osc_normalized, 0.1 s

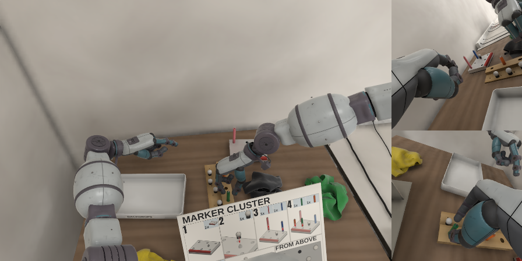R 610 29 82, -19 8 -98, 43 90 -1, 9, tips 21 37 153, 23 79 155, 9 54 92. L 824 250 121, 16 -47 -87, -27 83 -49, 0, tips 44 -96 117, 40 -136 150, 8 -50 80. Base. Camera 28 240 931, 73 -14 -66, -24 -97 -6

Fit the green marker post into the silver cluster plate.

[0.001, 0.001, -0.022, 0.000, 0.000, 0.000, 0.86, 0.000, 0.000, 0.000, 0.000, 0.000, 0.000, 0.000, 0.000, 0.000, 0.000, 0.000, 0.000, 0.000, 0.000, 0.000, 1.00, 0.000, 0.000, 0.000, 0.000, 0.000, 0.000, 0.000, 0.000, 0.000, 0.000, 0.000, 0.000]
